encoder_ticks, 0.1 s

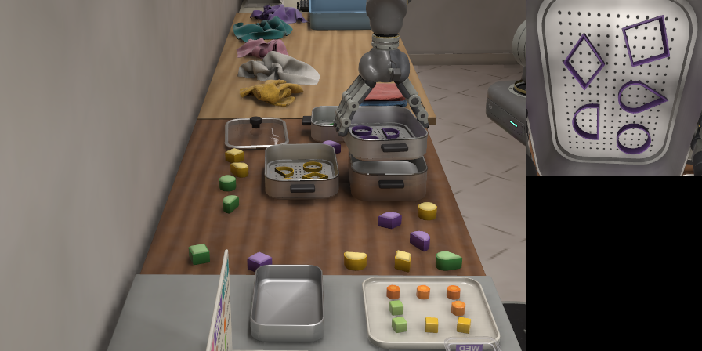R joints -10 6 -16 133 -10 48 -16, 428 -30 159, 1 1 -100, 100 -7 1, 152, tips 0 -97 173, 30 95 176, 0 94 176, -30 94 176. Torso joints 716. Base. Camera 972 1703 788, -14 -91 -39, -99 16 -2
1929,2112,1867,3561,1939,2591,1867,152,0,-97,173,30,95,176,0,94,176,-30,94,176,716,0,0,2048

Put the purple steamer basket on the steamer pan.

1942,2113,1848,3601,1945,2547,1929,152,0,-72,182,30,82,181,0,82,181,-30,82,181,716,0,0,2048
